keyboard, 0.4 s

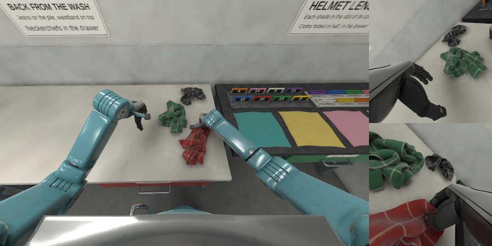R 102 601 439, 0 100 0, 1 0 100, 5, tips 17 43 120, 21 61 123, 4 65 123. L -186 441 360, 0 100 1, 4 1 -100, 69, tips 15 -5 124, 21 -89 125, 4 -90 125. Base. Head 0 52. Camera 1434, 0 79 62, 100 0 0

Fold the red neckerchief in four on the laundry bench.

R> f1 z22 thumb -1 -14 2 index 0 6 2 middle 0 5 2
